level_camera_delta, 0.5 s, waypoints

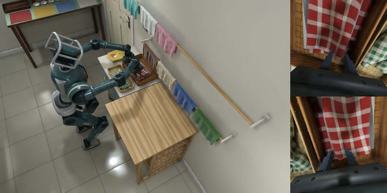R -18 1454 1310, 15 98 10, 80 -18 58, 40. L -109 1451 1455, 7 100 4, -81 8 -58, 36. Base. Camera 1510, 3 81 59, 100 -3 0

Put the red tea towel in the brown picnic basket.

R495465496 L497465498502500498500
